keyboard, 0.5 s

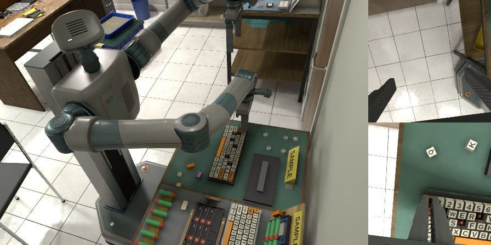R 144 929 870, 0 100 0, -34 0 -94, 5. L 142 704 1206, 0 100 0, -38 0 -93, 128. Base. Camera 972, -9 70 71, 99 13 0

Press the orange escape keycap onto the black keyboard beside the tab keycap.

R> a21 r50 s46 z34 L> d18 f39 s70 q5 l1 x34
